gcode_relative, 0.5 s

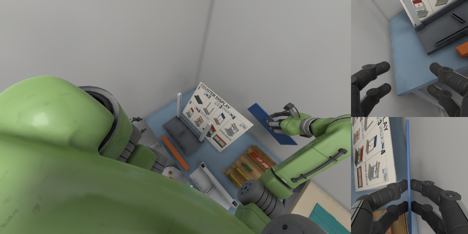R 529 -237 357, 49 26 -83, 81 -48 34, 0, tips 18 -7 145, 18 6 146, -18 7 146, -18 -7 146. L 271 400 127, 82 -25 -52, -52 -70 -49, 57, tips 19 36 146, 18 -36 146, -18 -36 147, -18 36 146. Base. Camera 89 33 841, 43 24 -87, 49 -87 0

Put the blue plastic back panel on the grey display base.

T1 G91 G1 X11.3 Y109.4 Z38.8 A4.7 B-2.5 C1.2 S0.0
T2 G91 G1 X0.0 Y0.0 Z0.0 A0.0 B0.0 C0.0 S56.9
